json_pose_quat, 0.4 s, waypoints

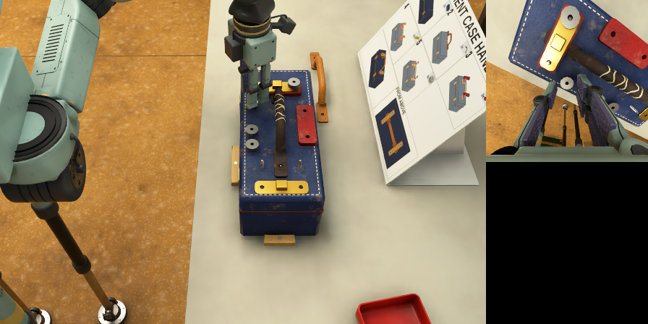R 587 177 973, 0 0 -100, 42 -91 0, 33. Base. Camera 521 -524 1639, 4 62 -78, 100 -8 -1
{"arm": {"position": [0.587, 0.177, 0.973], "rotation": [0.001, 0.977, 0.215, 0.000], "gripper": 0.033}, "base": [0.000, 0.000, 0.000]}

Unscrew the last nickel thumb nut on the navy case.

{"arm": {"position": [0.618, 0.184, 1.023], "rotation": [0.002, 0.994, 0.106, 0.000]}}
